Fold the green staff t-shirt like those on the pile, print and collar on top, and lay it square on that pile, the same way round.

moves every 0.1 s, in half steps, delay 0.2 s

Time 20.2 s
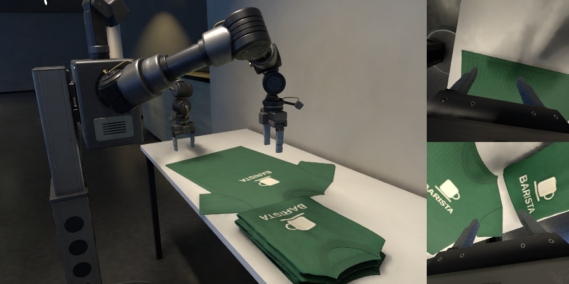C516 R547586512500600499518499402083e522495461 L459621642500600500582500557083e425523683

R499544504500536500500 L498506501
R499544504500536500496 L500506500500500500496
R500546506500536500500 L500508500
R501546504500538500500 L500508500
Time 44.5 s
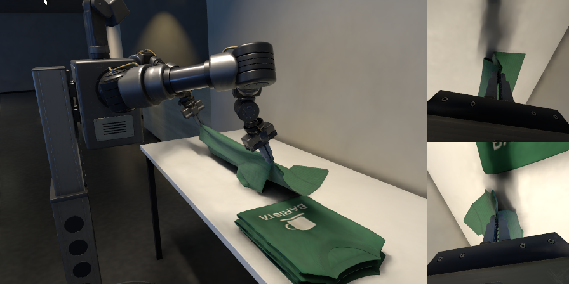C516 R545600521541589518419545463004e524513452 L480599663540590518582456537005e410514688

R473526487501500498500 L473524487501502498500
R476522490501500498500 L476522490501500498500
R481518491 L481518493501500498500
R486514494499500498500 L486514494501500498500
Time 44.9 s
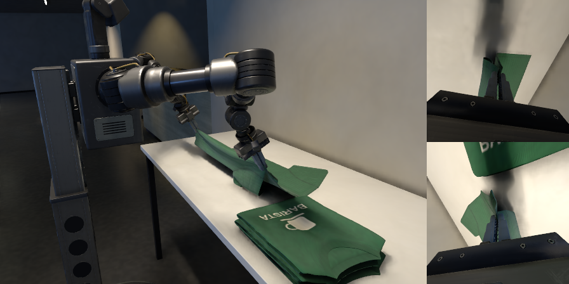C516 R539605518542589519419546464004e524517451 L474605661542589519581454536005e408517689

R490510494 L488510495
hold
R498500499
hold
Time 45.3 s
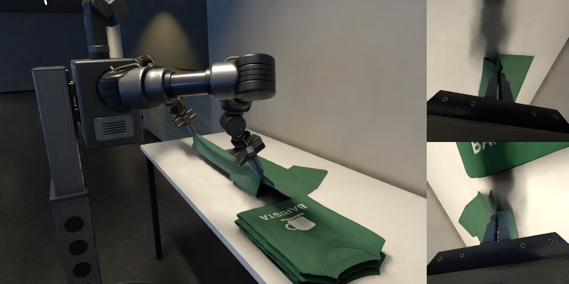C516 R537608517543588519420547464004e525519451 L472608659543588519580453536005e408518690

hold
R500500500
hold
hold
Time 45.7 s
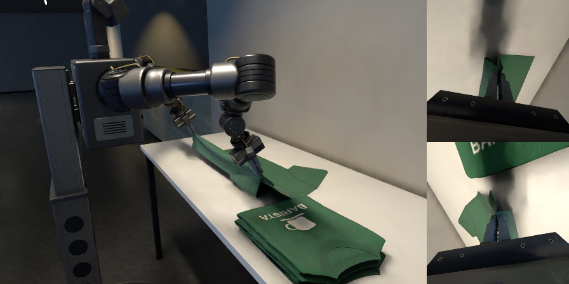C516 R537608517543588519420547464004e525519451 L472608659543588519581453536005e408518690

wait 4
R499500498
R497502497 L498504499
R492506494502500499500 L495508495
R488510493501500498500 L488510493501500498500
R483514492501500498500 L483512492
R479518491501500496500 L479518491503500497500
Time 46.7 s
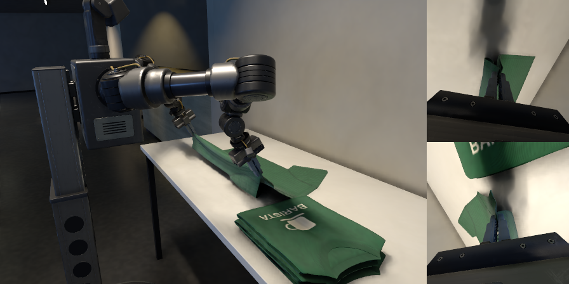C516 R535609516543588520420548464004e525520450 L471609659543588519580453536005e408520690

R476522488501500496500 L474522491503500495500
R473524487503500495500 L472524489
R473524487 L471524487501500496500
R471526487503500497500e500520500 L471524485503500495500
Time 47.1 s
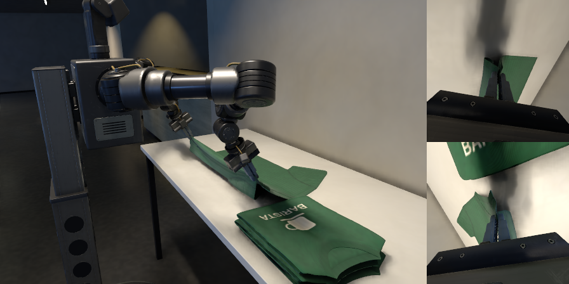C516 R531613514546587521421550464004e525524450 L466613657545587521579450536005e406524691

R471526487501500496500e502524506 L471526485
R471524487501500496500e501530504 L471526487501500496500
R471524487501500496500e501532504 L472524489503500495500
R471528485501500496500e499534504 L470526488503500495500
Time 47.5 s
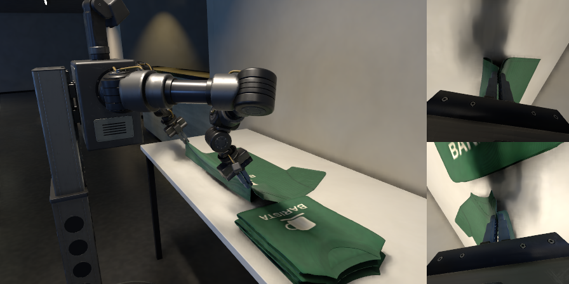C516 R525618512548585522423553465004e525530451 L461618654548585522578448535005e403529691

R471524487503500495500e498530501 L471524487
R471526487503500495500 L471526485501500496500
R471526485 L473526485503500495500
R471524487501500496500 L473524485503500495500
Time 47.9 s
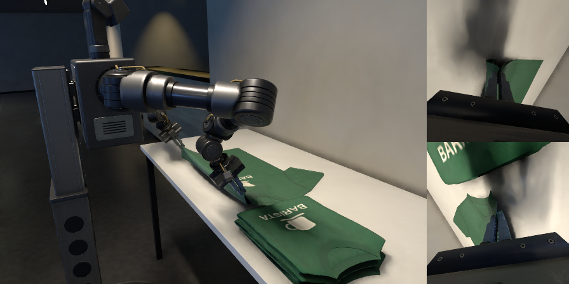C516 R519624509551583523424556466004e524537451 L455623651550584523576445534005e398537692

R471524487503500495500e477554471 L473524485501500496500
R472524489e459578443 L473522487501500496500
R472522489501500498500e442600427 L475518486500502494500e395558488
R474520489501500496500e431614440 L479516485502502493500e396562479
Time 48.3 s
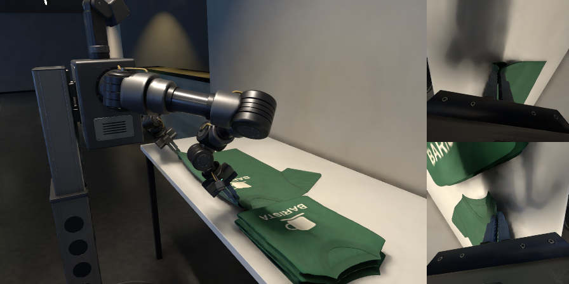C516 R513630507553581524426558467004e520548446 L448630648552582524575443534005e385548692

R477520486500502494500e440604471 L481514491e413568471
R478520488501502496500e468570505 L482516495502500493500e433570467
R481518493501500496500e496532524 L485514498502500493500e451568466
R486516494e508510523 L488514503e462560469
